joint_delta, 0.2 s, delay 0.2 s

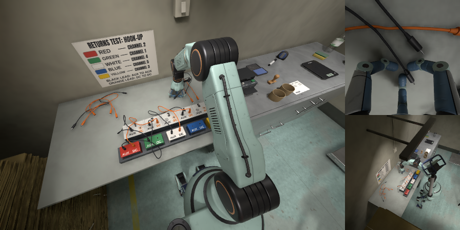R joints 2 44 80 0 48 -160, 575 -20 859, 0 0 -100, -92 38 0, 21, tips 0 -19 132, 17 9 132, -16 9 132. Torso joints 268. Base. Camera 38 188 1503, 51 -17 -85, -31 -95 0

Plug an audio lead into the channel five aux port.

R500502501500498500496t500504500i496498500m504498500 B500500500
